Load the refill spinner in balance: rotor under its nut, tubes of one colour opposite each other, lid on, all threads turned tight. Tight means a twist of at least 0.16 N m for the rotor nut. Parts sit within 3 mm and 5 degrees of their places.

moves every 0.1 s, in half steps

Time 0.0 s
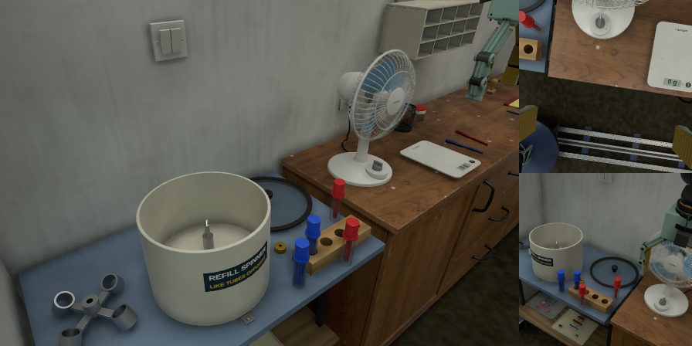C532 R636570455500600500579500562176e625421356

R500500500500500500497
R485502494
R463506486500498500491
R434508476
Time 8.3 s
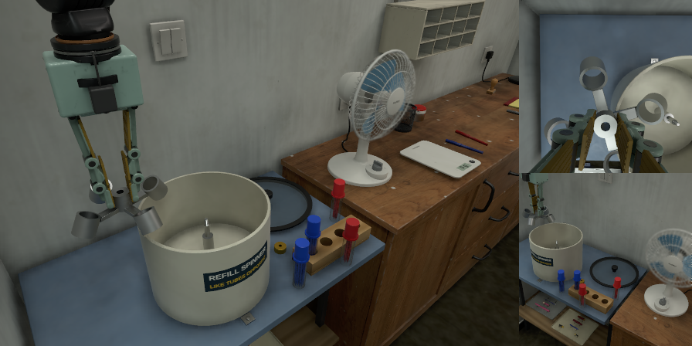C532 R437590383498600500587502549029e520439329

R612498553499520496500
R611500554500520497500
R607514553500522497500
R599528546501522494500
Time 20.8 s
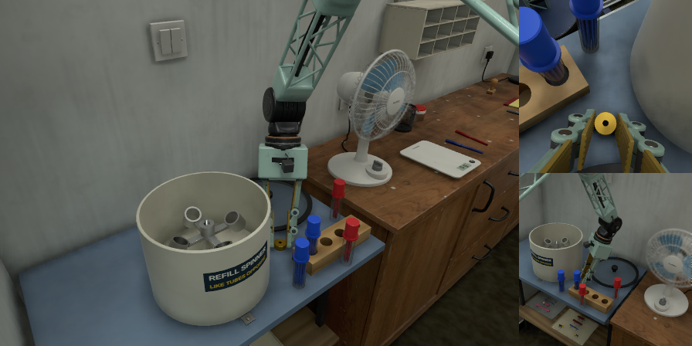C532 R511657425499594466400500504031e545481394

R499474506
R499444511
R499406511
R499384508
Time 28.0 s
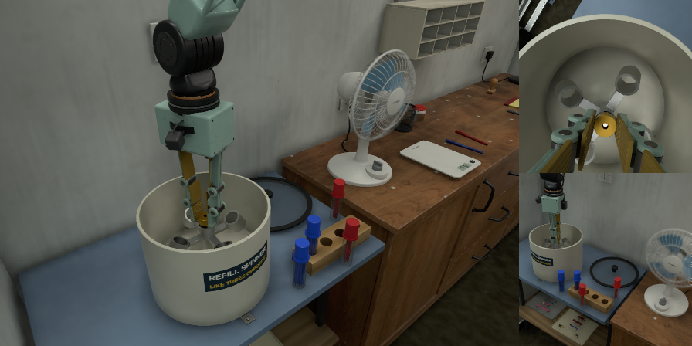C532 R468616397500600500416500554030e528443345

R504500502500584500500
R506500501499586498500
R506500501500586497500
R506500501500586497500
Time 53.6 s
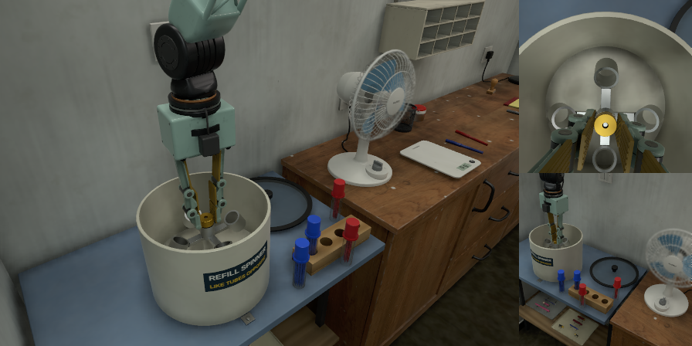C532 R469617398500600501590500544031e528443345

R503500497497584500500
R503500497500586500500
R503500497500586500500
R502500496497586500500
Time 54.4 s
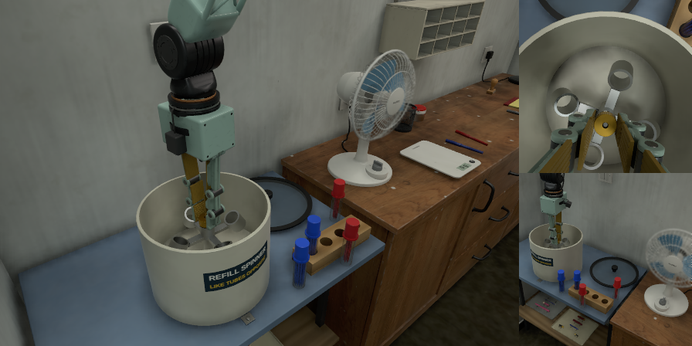C532 R469617398500600501576500435031e527444345

R502500496498586501500
R500500497498584501500
R500500497500584500500
R500500497500586500500
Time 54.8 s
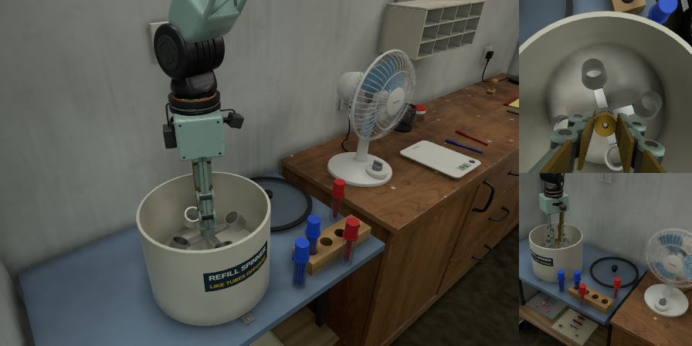C532 R469617398500600501516501401031e527444345

R500500497500586500500
R502500499498584501500
R502500499498580501500
R502500499500564500510
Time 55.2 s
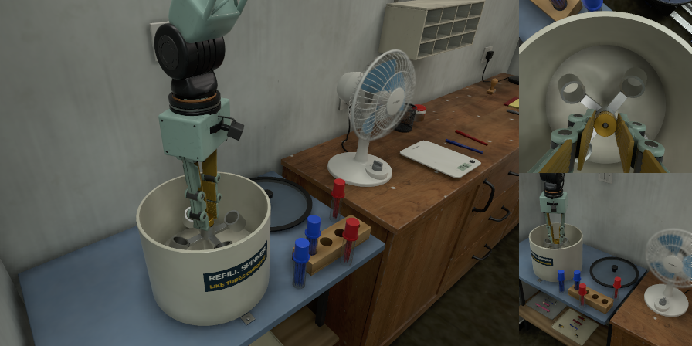C532 R469617398500600501458500409031e528444345

R500500497500534500509
hold
R500500500
R500500500499484498500
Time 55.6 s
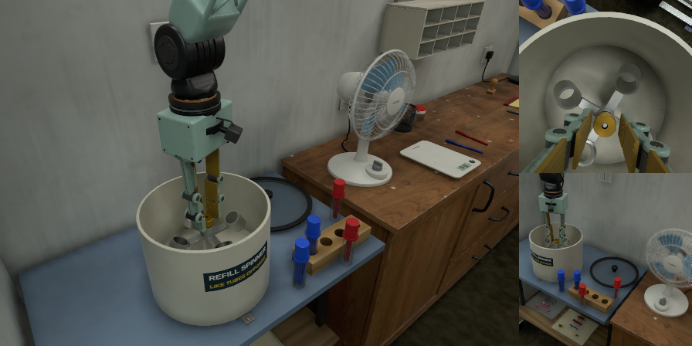C532 R469617398500600501451500413040e528443345

R500500500499456498500
R500500500500430500500
R500500500500418500500
R500500500500416500500
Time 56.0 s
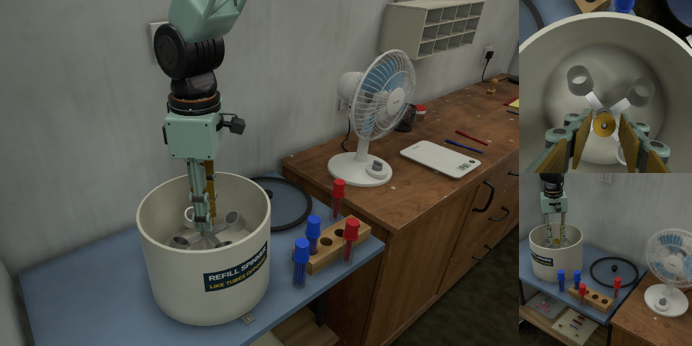C532 R469617397500600500499500400040e527444345

R500500500500416500500
R500500500500416500500
R500500500500416500500
R500500500500416500500
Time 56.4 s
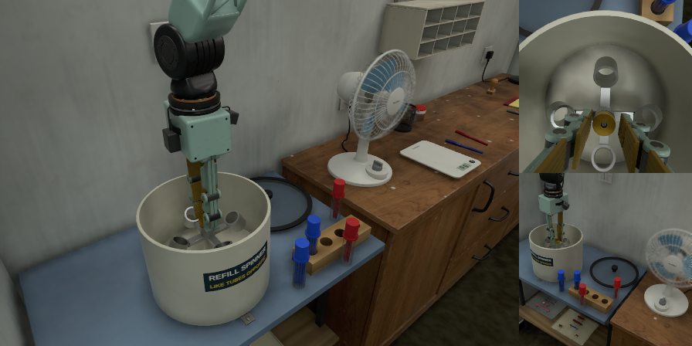C532 R469617397500600500558500419040e527444345

R500500500500416500500
R500500500500416500500
R500500500500416500500
R500500500500416500500
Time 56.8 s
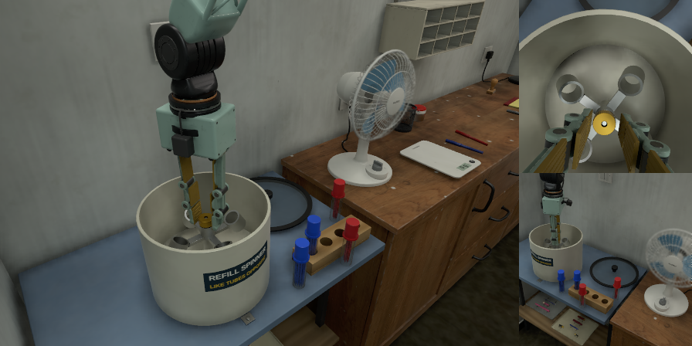C532 R469617397500600500595500468040e528444345

R500500500500416500500
R500500500500416500500
R501500502500418500500
R501500502500418500500
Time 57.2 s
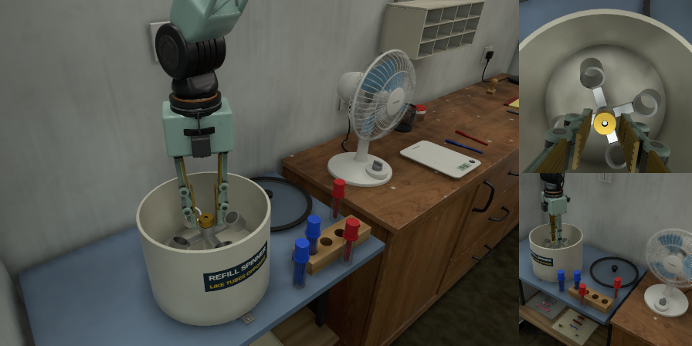C532 R469617398499600500596501528040e528444345

R500500500500416500500
R500500500502416499500
R500500500502416499500
R500500500500416500500
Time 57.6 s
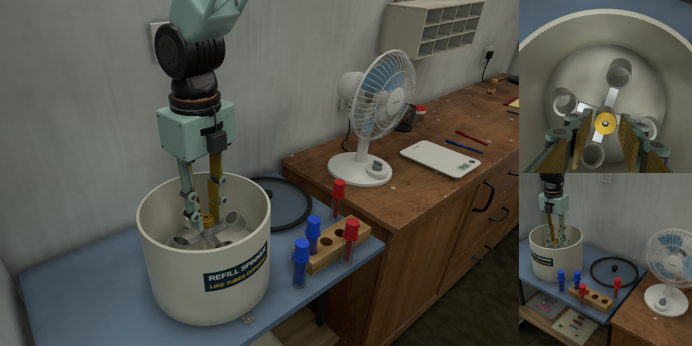C532 R469617398500600500561500579040e528444345

R500500500500416500500
R500500500500416500500
R499500498500416500500
R500500500500418500500
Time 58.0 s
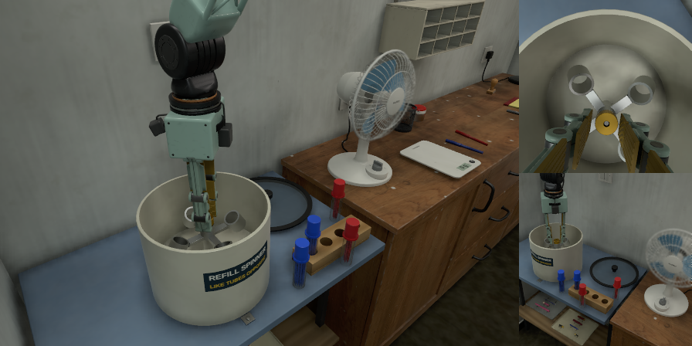C532 R469617398500600500503500600040e528444345

R500500500500416500500
R500500500500416500500
R500500500500416500500
R500500500500416500500
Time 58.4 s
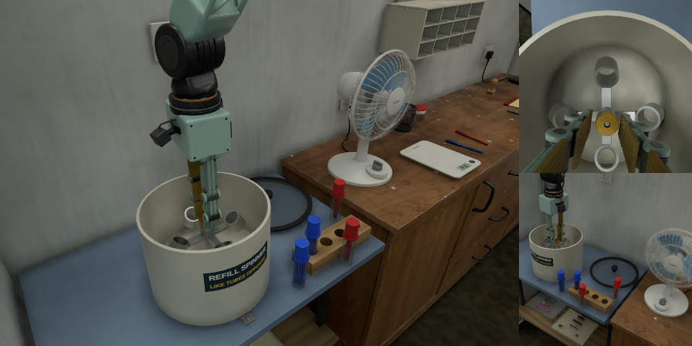C532 R469617397500600500444500583040e528444346

R500500500500416500500
R500500500500418500500
R500500500500420500500
R500500500500424500500
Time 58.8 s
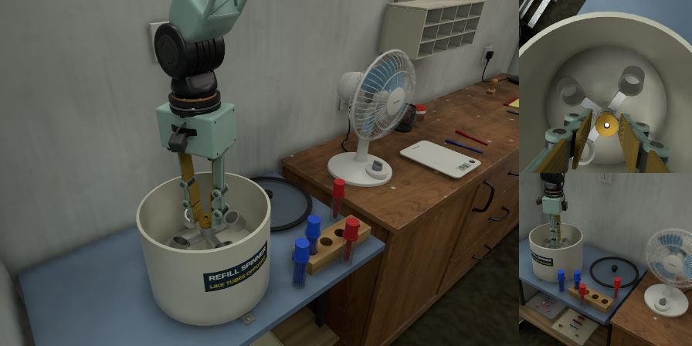C532 R469617398500600500407500537040e527444346

R500502500500448500500
R500500500500478500500
hold
R500500500500502500460
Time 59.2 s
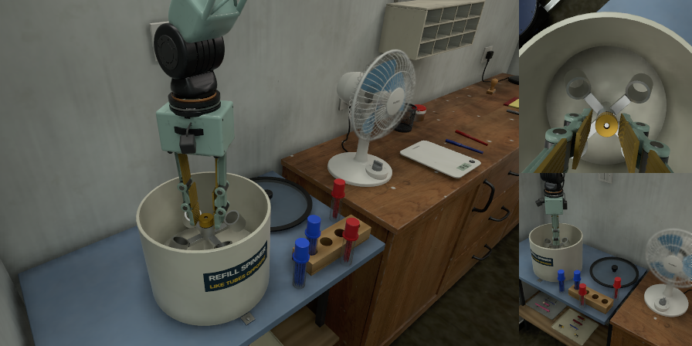C532 R469617397500600500402500521040e527444346

hold
hold
hold
hold
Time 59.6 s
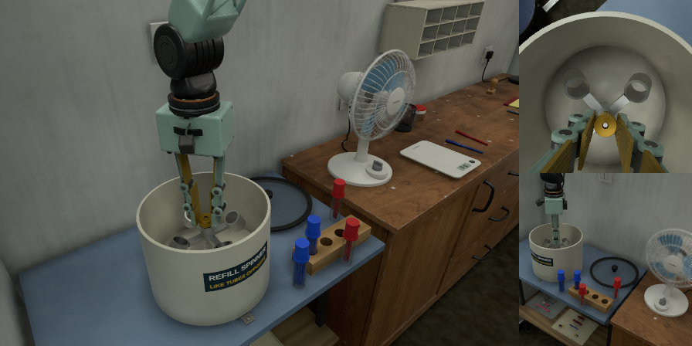C532 R469617398500600500402500521030e527444346

hold
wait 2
R503500500500530500500
R503500500500562500500
R503500500500580500500
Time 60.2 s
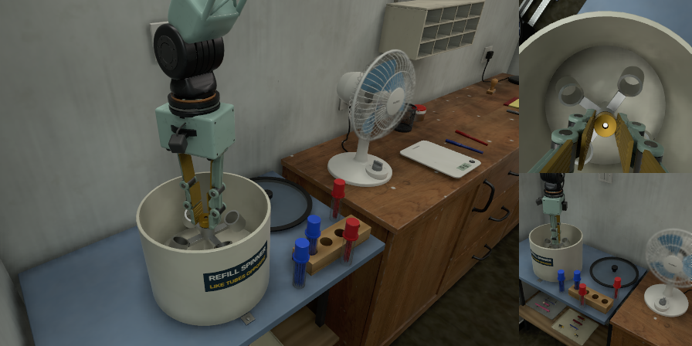C532 R469617398500600500412500548030e527444346

R503500500500582500500
R504500499500584500500
R504500499500584500500
R504500499500584500500
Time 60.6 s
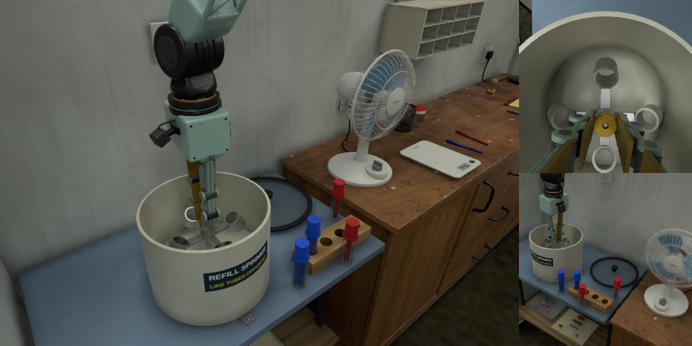C532 R468617398500600500456500590030e527444346

R504500499500584500500
R504500499499584498500
R504500499499584498500
R504500499499584498500
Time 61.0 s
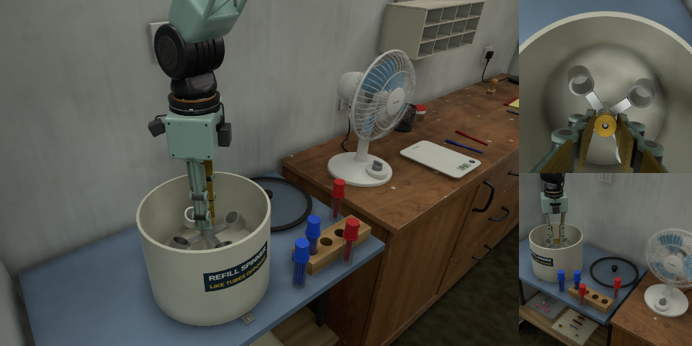C532 R468617398499600500515500599030e527444346

R505500496499584498500
R505500496499584498500
R505500496499584498500
R505500496499584498500
